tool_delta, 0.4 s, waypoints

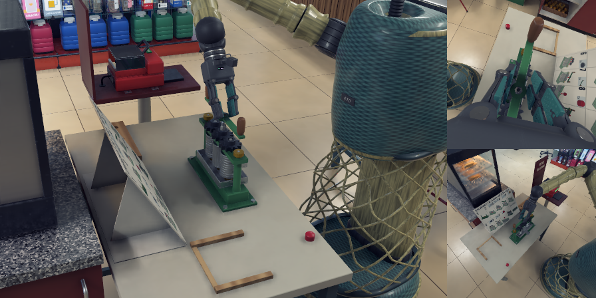R 34 721 1414, 22 82 -52, -92 0 -39, 33. Base. Camera 969, 2 51 86, 100 -4 0

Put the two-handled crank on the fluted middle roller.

R500502503500500500486 B500500500
